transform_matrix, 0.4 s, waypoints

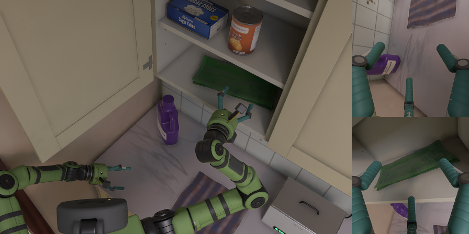R 284 -533 695, 67 -73 -10, -72 -68 12, 99. L 408 -156 243, -13 -85 -51, -82 38 -43, 92. Camera -307 -61 1534, 56 -25 -79, -39 -92 2
right matrix: 0.157 -0.724 0.672 0.284 0.009 -0.679 -0.734 -0.533 0.988 0.121 -0.100 0.695; gripper: 0.099
left matrix: -0.560 -0.818 -0.130 0.408 -0.359 0.381 -0.852 -0.156 0.746 -0.431 -0.507 0.243; gripper: 0.092

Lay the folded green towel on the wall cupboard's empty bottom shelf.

right matrix: 0.129 -0.654 0.745 0.261 0.124 -0.735 -0.667 -0.476 0.984 0.179 -0.014 0.700; gripper: 0.102
left matrix: -0.560 -0.818 -0.129 0.407 -0.359 0.380 -0.852 -0.156 0.746 -0.431 -0.507 0.243
